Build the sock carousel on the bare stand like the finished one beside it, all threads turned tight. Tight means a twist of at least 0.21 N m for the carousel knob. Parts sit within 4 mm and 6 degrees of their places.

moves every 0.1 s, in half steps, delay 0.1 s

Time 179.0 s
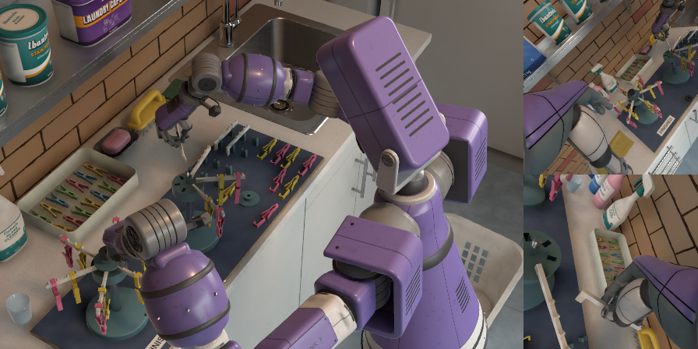C542 R451814620512595528405519475002t515539624i524555625m506556625r490543556e539778621 L450756471500600500562500422090t515506624i523401625m506401625r490460566e495764418

R486466431509464489500
R484468430509462489500
R486474434509464489500
R487482439507468490500
R493506463506480495500
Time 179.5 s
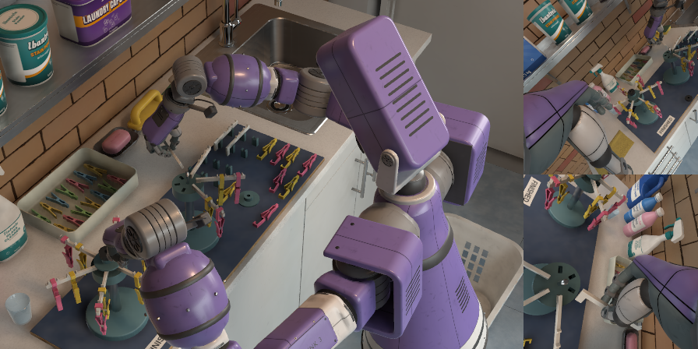C542 R448806604510592539419530450002t515539624i524555625m506556625r490543556e532772614 L450756471500600500562500422090t515506624i523401625m506401625r490460566e495764418

R496524484
R501524499
R501508501
hold
hold
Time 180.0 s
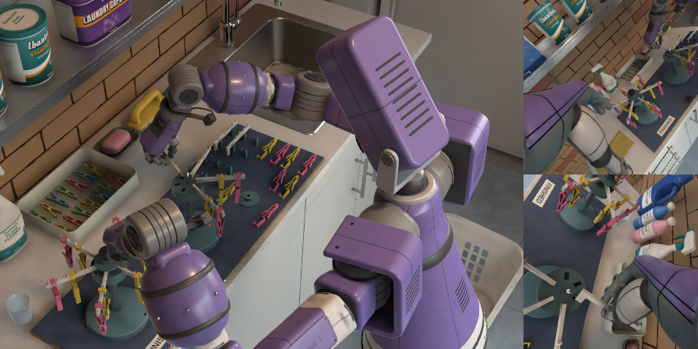C542 R447809601509591541422532446002t515539624i524555625m506556625r490543556e530773612 L450756471500600500562500422090t515506624i523401625m506401625r490460566e495764418

R499506501499500499500
R499512501
R497514500
R499512499
R500506497
R502502496499500501500
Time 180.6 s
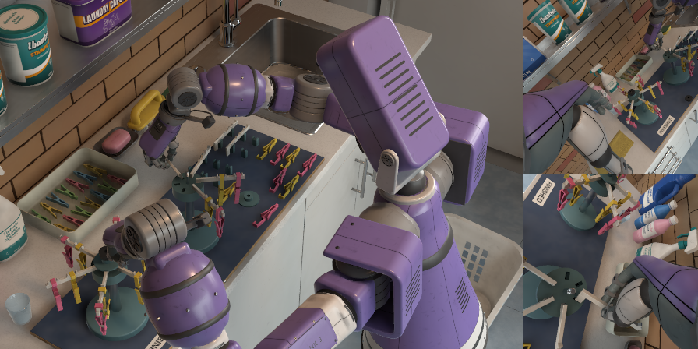C542 R447812601509591540422532446002t515539624i524555625m506556625r490543556e529774611 L450756471500600500562500422090t515506624i523401625m506401625r490460566e495764418

R503502497494500503500t502510497m499494497
R503502500489498502500
R503504506480498505500
R502506509474498507500
R504506513471496510500
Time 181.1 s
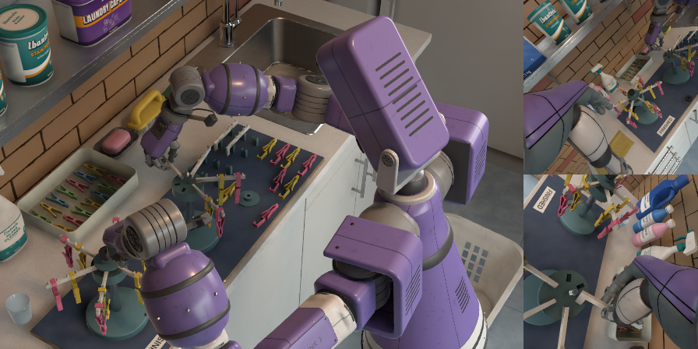C542 R447812601507594533422526443002t515538624i524555625m506555625r490543556e531776613 L450756471500600500562500422090t515506624i523401625m506401625r490460566e495764418

R505506512471496510500
R504506510470496509500
R502506511470496509500
R502506511473498509500
R502506511476498509500
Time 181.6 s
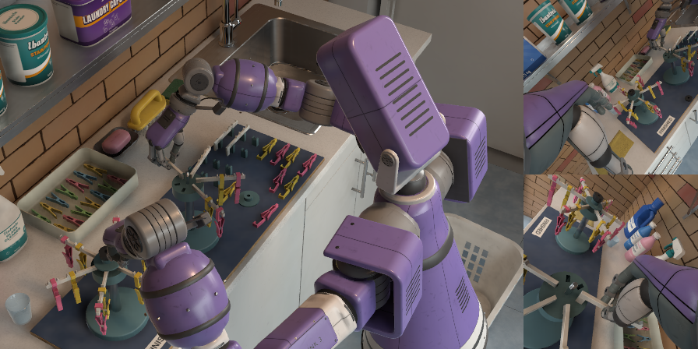C542 R448814603497600505423501436002t515538624i524554625m506555625r490543556e537784618 L450756471500600500562500422090t515506624i523401625m506401625r490460566e495765418

R501510507483498505500
R501512504
R501516501
R500516500
R500512500
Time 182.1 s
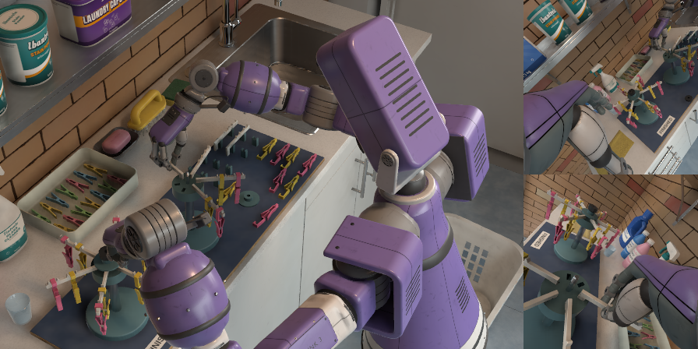C542 R448818604494600495424492435002t515538624i524555625m506555625r490543556e538787618 L450756471500600500562500422090t515506624i523401625m506401625r490460566e495764418

hold
R500502500
hold
Rt501508498i499496499m500496499
Rt500503499i500499499m500499499
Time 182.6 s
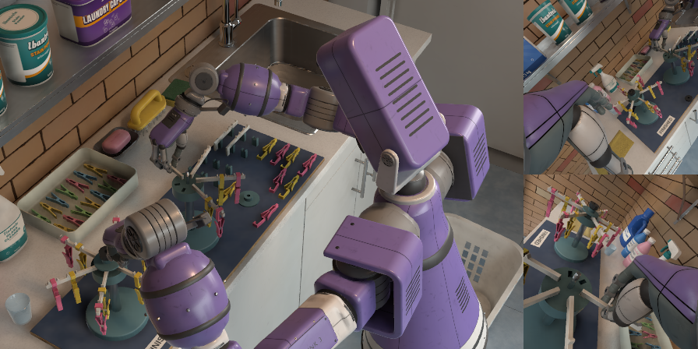C542 R448819604494600495424492436002t515538624i524555625m506555625r490543556e538787618 L450756471500600500562500422090t515506624i523401625m506401625r490460566e495764418

Rt500499500i500501500m500501500
Rt500499500i500501500
R500500500t500498500i500502500m500502500
Rt500498500i500503500m500503500
Rt500494500i500506500m500506500r500499502
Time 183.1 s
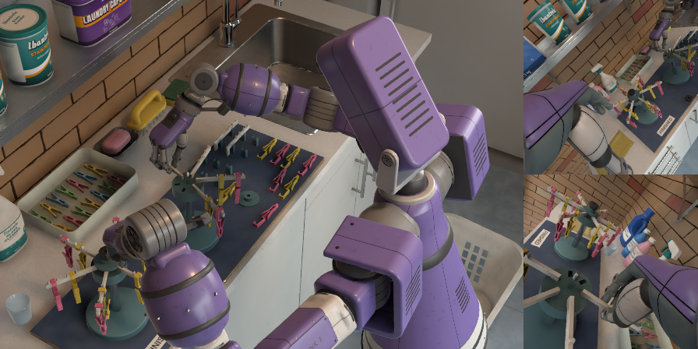C542 R448819604494600495424492436006t515536624i524556625m506557625r490543556e538787618 L450756471500600500562500422090t515506624i523401625m506401625r490460566e495764418

Rt500494500i500507500m500506500r500499505
Rr500499505
Rr500499506
R500496500m501501500r500499505
R501480501r500499504e503484506
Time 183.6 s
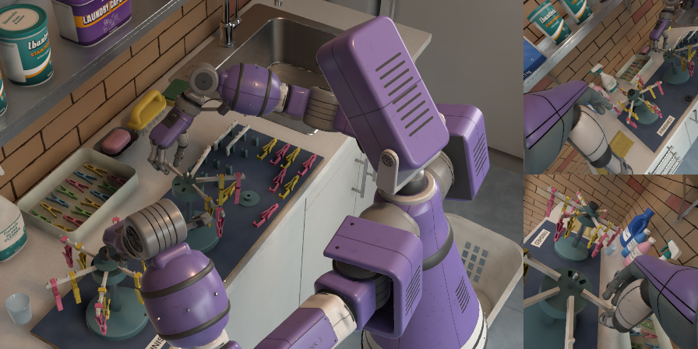C542 R448819604494600495424492436019t515530624i524564625m506564625r490541562e538787618 L450756471500600500562500422090t515506624i523401625m506401625r490460566e495764418

R508460506500502500500
R535448517500512500500r500500501
R561448528499524499500r500500501
R581456537499534499500
R588468539500538497500
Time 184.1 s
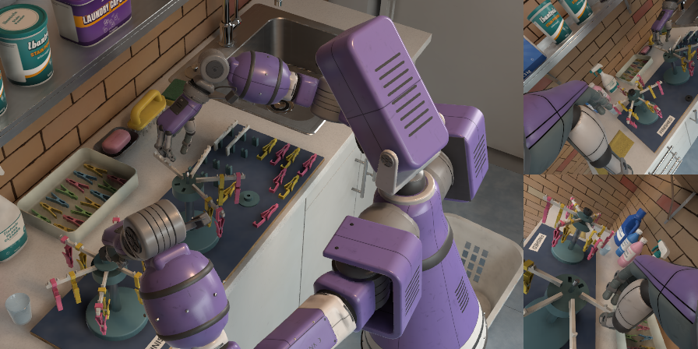C542 R456808608494600496417492445020t515530624i524564625m507564625r490540566e550784628 L450756471500600500562500422090t515506624i523401625m506401625r490460566e495764418

R589488540500540497500
R586506537499540496500
R582532536499538496500
R581550534499538496500
R579562536500538497500
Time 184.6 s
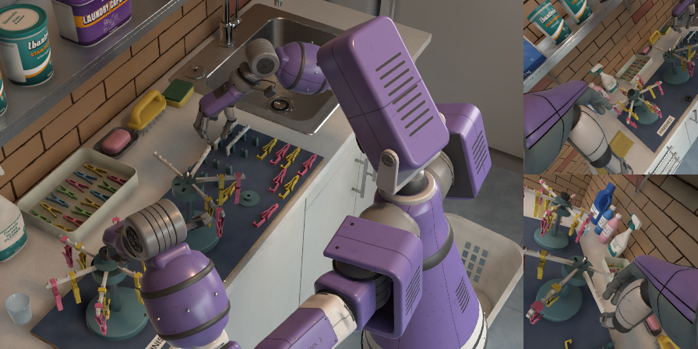C542 R477808618495600498403494475020t515530624i524564625m507564625r490540566e571786637 L450756471500600500562500422090t515506624i523401625m506401625r490460566e495764418

R579568536500540497500
R579570536500540497500e595492505
R578570534499540496500
R578570534499538496500
R579572536500538497500
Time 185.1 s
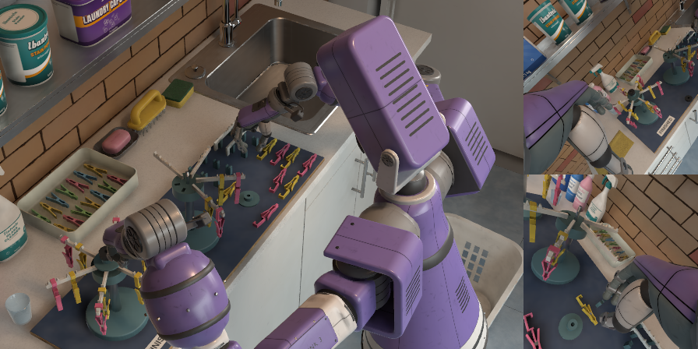C542 R500827628497600499401497514020t515530624i524564625m507564625r490540566e601785639 L450756471500600500562500422090t515506624i523401625m506401625r490460566e495764418

R579570536500540497500
R575568534500538497500
R571568533500536497500
R561564528500532497500
R538554517500520497500
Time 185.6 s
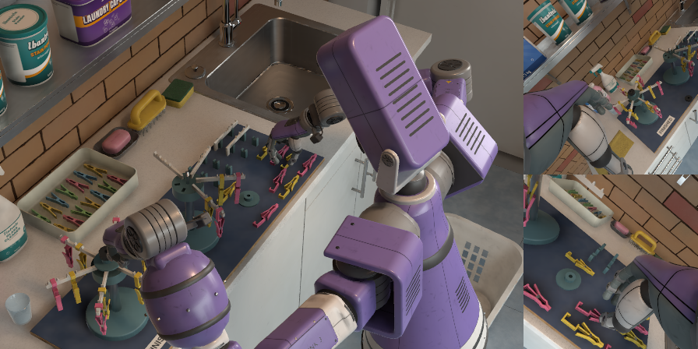C542 R520845637499600500411499546020t515530624i524564625m507564625r490540566e616780636 L450756471500600500562500422090t515506624i523401625m506401625r490460566e495764418

R515544508
R501524501
hold
hold
hold
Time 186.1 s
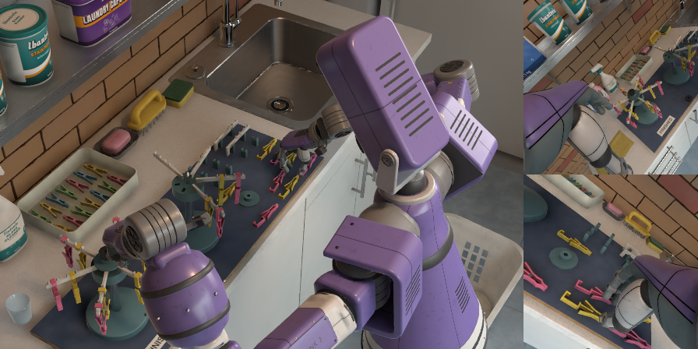C542 R523852638500600500414500551020t515530624i524564625m507564625r490540566e616781636 L450756471500600500562500422090t515506624i523401625m506401625r490460566e495764418

R500520500
R500540500
R500546500
R499538499
R500522500
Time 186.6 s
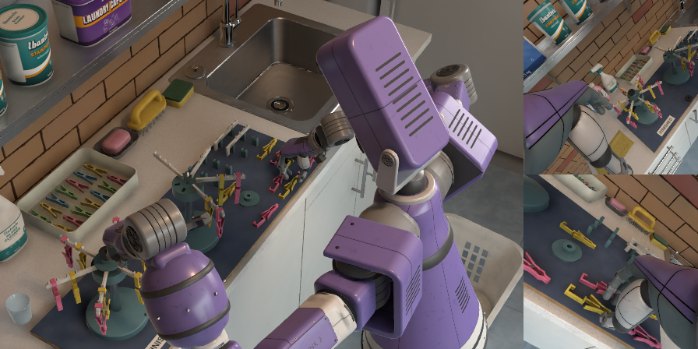C542 R523860638500600500414500551020t515530624i524564625m507564625r490540566e614785636 L450756471500600500562500422090t515506624i523401625m506401625r490460566e495764418

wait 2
R500500500
Rt500503500i500498500m500498500
Rt500505500i500496500m500496500
Rm500496500
Rt500505500i500496500m500495500
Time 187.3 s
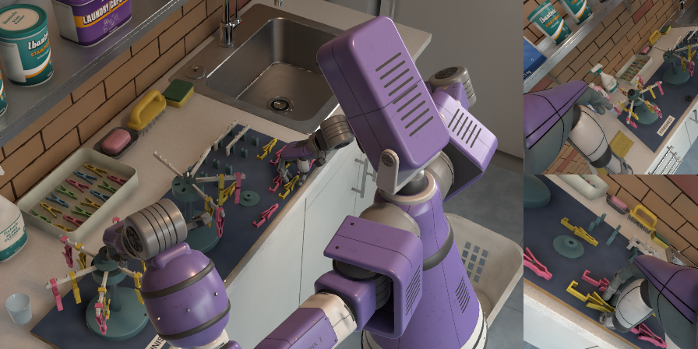C542 R523861638500600500414500551014t515533624i524562625m507562625r490540566e614786636 L450756471500600500562500422090t515506624i523401625m506401625r490460566e495764418

Rt500505500i500496500m500495500
Rt500505500i500496500m500495500
Rt500502499i499500500m500499500
Rt501508497i499498499m499498498r500500499
Rt501513495i499496498m499495497r500500497
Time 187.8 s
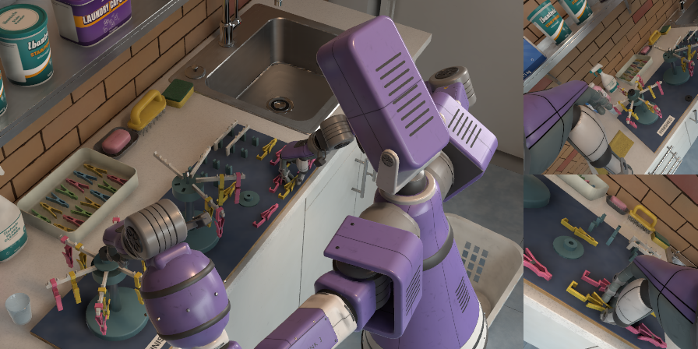C542 R523861638500600500414500551009t515534625i524559626m507558626r490540566e614786636 L450756471500600500562500422090t515506624i523401625m506401625r490460566e495764418

Rt502516495i499493498m499493497
R500498500t501514495r500500497
R500484500i499493498r500500497
R500470500m500493497
R500458500r500500497
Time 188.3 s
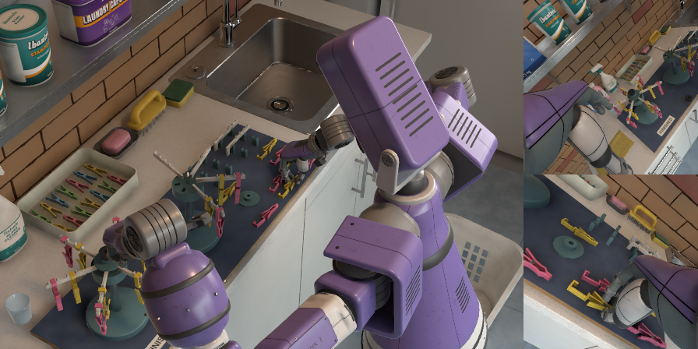C542 R523859638500600500414500551007t515537624i524559625m506558625r490540562e615784636 L450756471500600500562500422090t515506624i523401625m506401625r490460566e495764418

R500456500
R500462500t501513496r500501497
R499474499
R500486500
Rr500501498
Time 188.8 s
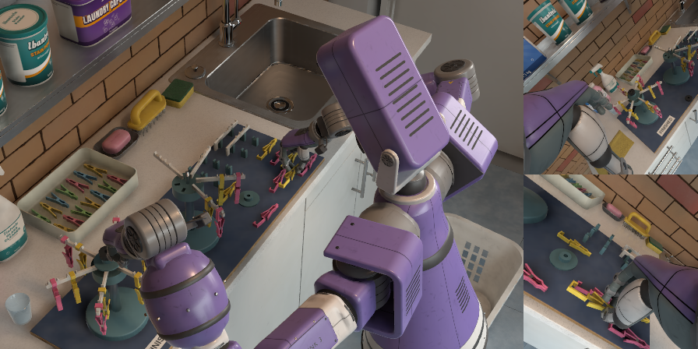C542 R523850638500600500414500551007t515536624i524558625m507558625r490541558e616781636 L450756471500600500562500422090t515506624i523401625m506401625r490460566e495764418

hold
hold
R486496497487500507500
R473490492474498513500
R468488492468498516500
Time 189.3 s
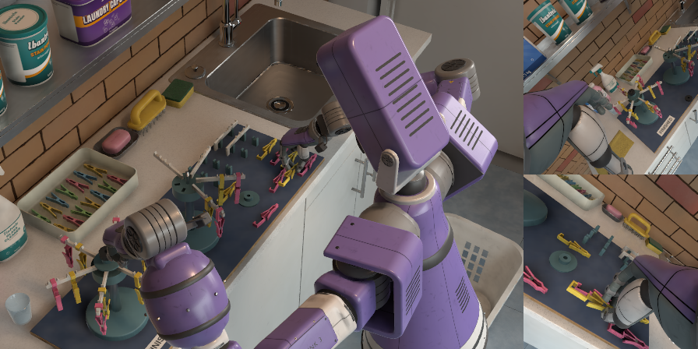C542 R521849637497600494414501551007t515536624i524558625m507558625r490542556e616780636 L450756471500600500562500422090t515506624i523401625m506401625r490460566e495764418

R468488492468498516500
R466488490467496517500
R466488490467496517500
R466490490465498516500
R466490490465498516500
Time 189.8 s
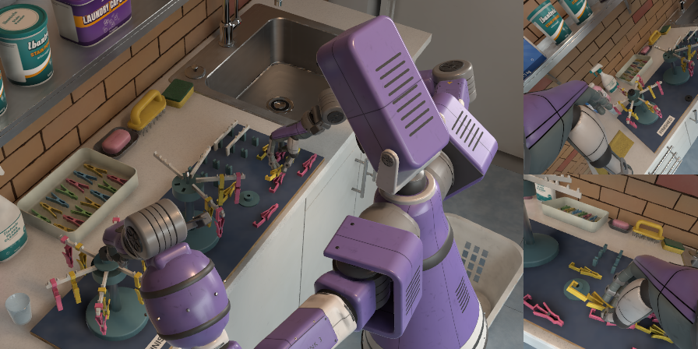C542 R512846634484592465412503548007t515536624i524558625m507558625r490542556e613783636 L450756471500600500562500422090t515506624i523401625m506401625r490460566e495764418

R466490490467496517500
R468492489467496517500e482520501
R467492487465498516500
R465490489467498517500
R464492487467498517500
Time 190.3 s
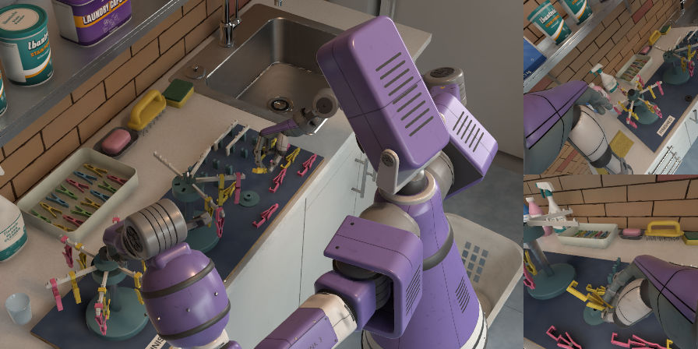C542 R503843630473574439410504544007t515536624i524558625m507558625r490542556e608790636 L450756471500600500562500422090t515506624i523401625m506401625r490460566e495764418

R465492489467498517500
R467492487465496516500
R467492487465496516500
R465492486467498517500
R465492486467498517500
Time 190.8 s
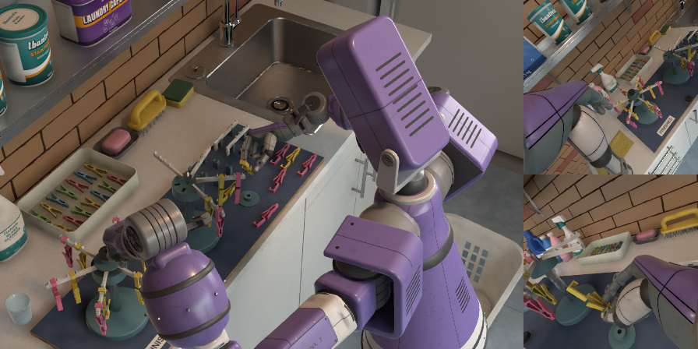C542 R493840626466548419409504541007t515536624i524558625m507558625r490542556e600803633 L450756471500600500562500422090t515506624i523401625m506401625r490460566e495764418

R464492487467498517500
R462492486465496516500
R464494484467496514500
R464494484468498516500e446552462
R461494481468498516500e442554455
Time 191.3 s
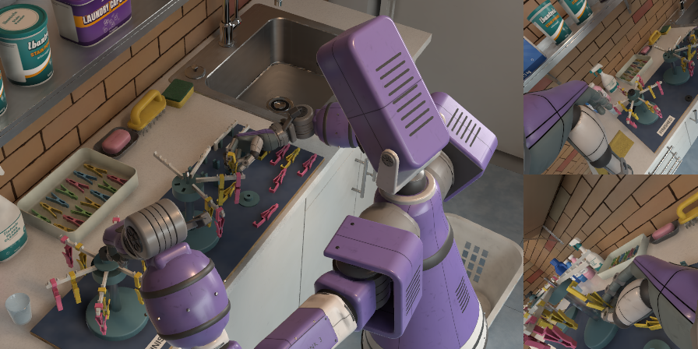C542 R484836622464517408407502537007t515536624i524558625m507558625r490542556e588816625 L450756471500600500562500422090t515506624i523401625m506401625r490460566e495764418

R457494474470498514500e442548455
R453492461477498510500e451538461
R455490454487500507500
R465492459
R477496469
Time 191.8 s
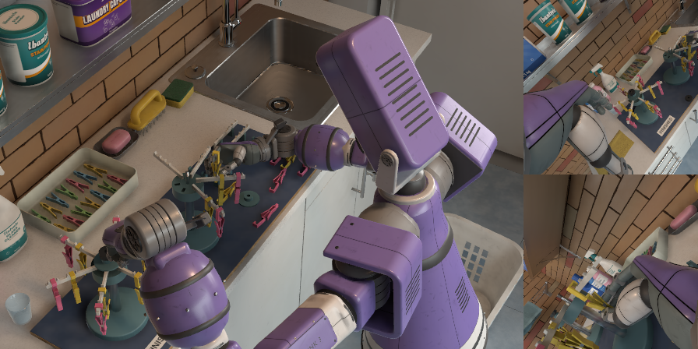C542 R473833613464495407407500536007t515536624i524558625m507558625r490542556e577824617 L450756471500600500562500422090t515506624i523401625m506401625r490460566e495764418

R488498484
R495500494
hold
hold
R491500502t501512496m499492496r500501500
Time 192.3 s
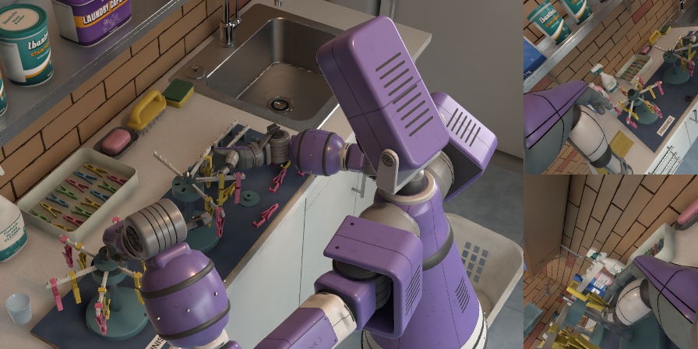C542 R470833610464495407407500536007t515536624i524558625m507558625r490542556e576825616 L450756471500600500562500422090t515506624i523401625m506401625r490460566e495764418

R484500506
R479500506
R481502506497500500500
R487508504
R494512503
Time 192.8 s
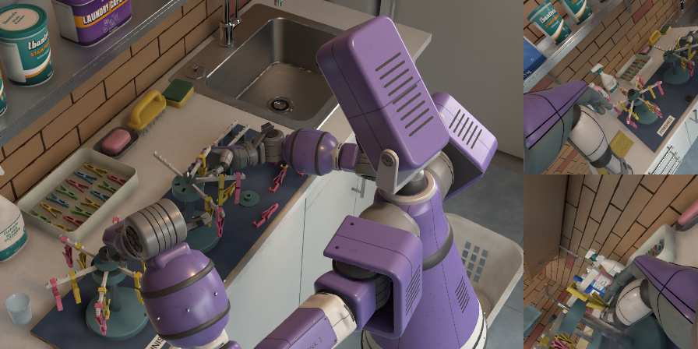C542 R466834612464494407407500536007t515536624i524558625m506558625r490543556e570824615 L450756471500600500562500422090t515506624i523401625m506401625r490460566e495764418

hold
R500504500
hold
hold
R500502500t500510497i499495498m500495498
Rt500503499i500498499m500498499
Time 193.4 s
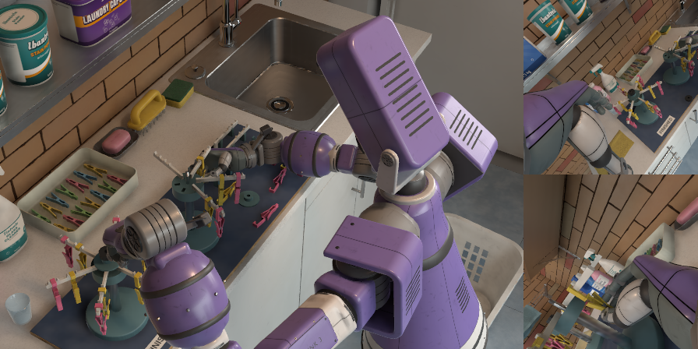C542 R466835612464494407407500536007t515536624i524558625m506558625r490543556e570824614 L450756471500600500562500422090t515506624i523401625m506401625r490460566e495764418

R500502500t500499500i500501500m500501500
R500502500t500499500i500502500m500501500
R500504500t500499500i500503500m500502500
R501504504t500498500i500503500m500502500
R506502519t500495500i500504500m500505500r500499501
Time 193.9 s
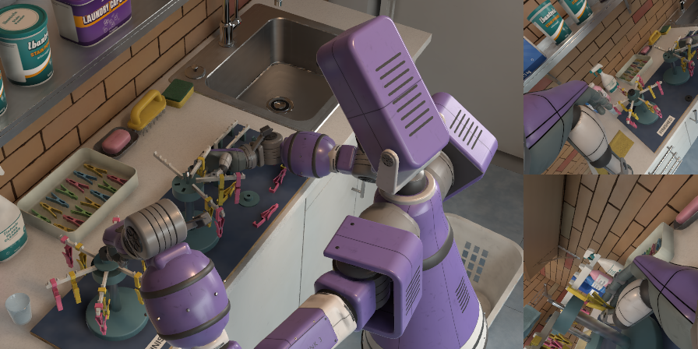C542 R466836612464494407407500536012t514533625i524561625m506560625r490543556e569824614 L450756471500600500562500422090t515506624i523401625m506401625r490460566e495764418

R516502535504500499500m500504500r500499505
R527502541514502495500r500497506
R535504538525502488500t501499500r500498507
R538504530530502486500r500499505
R537504523532502484500
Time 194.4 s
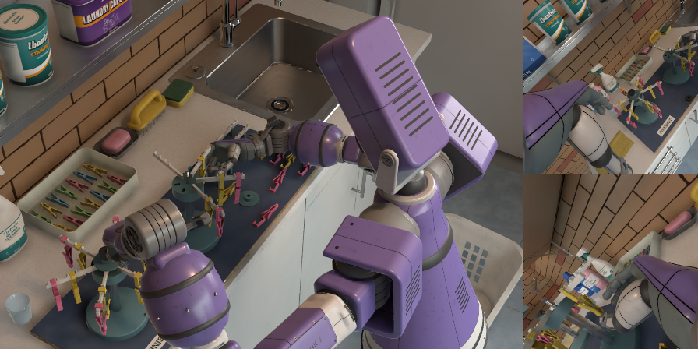C542 R473837621463510408407501537020t515529625i524564625m506564625r490540564e576820620 L450756471500600500562500422090t515506624i523401625m506401625r490460566e495764418

R537504520533504483500r500500502e561466539
R536504518533504483500
R537502520535502484500
R537504520535502484500
R536504518533504483500
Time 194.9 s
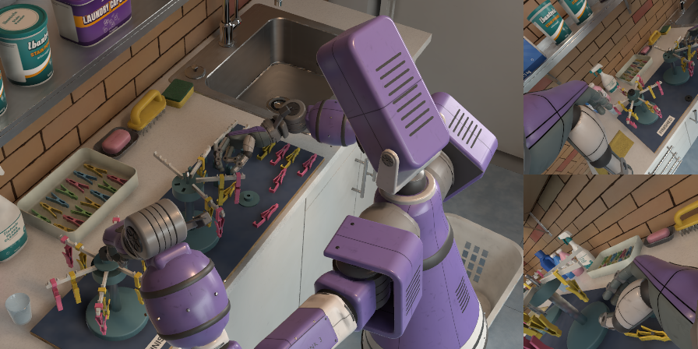C542 R483840626464543417409503540020t515529625i524564625m506564625r490540566e590811629 L450756471500600500562500422090t515506624i523401625m506401625r490460566e495764418

R535504517533504483500
R535502517535502484500
R536502518535502484500
R536504518535502482500
R535506517535502482500
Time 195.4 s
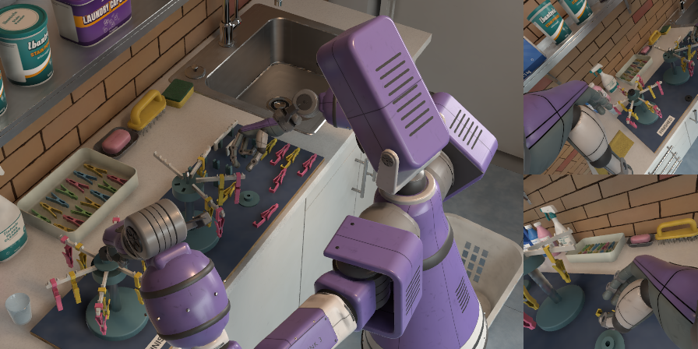C542 R492842632471571435410504544020t515529625i524564625m506564625r490540566e600799635 L450756471500600500562500422090t515506624i523401625m506401625r490460566e495764418

R533506516533502483500
R536506516533504483500
R535504517533504483500
R533506516535502484500
R533508516535502484500
